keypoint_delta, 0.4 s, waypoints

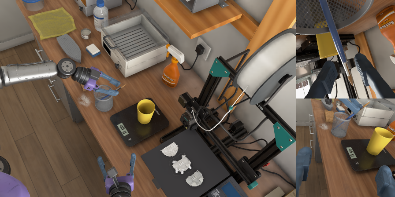R -19 934 344, -14 34 93, 99 0 14, 100. L -45 938 650, 90 43 -7, 10 -6 99, 30. Camera 1090, 8 84 54, 100 -10 0

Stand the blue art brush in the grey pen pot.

R500500500500500500500500500 L493494500501499515498501487
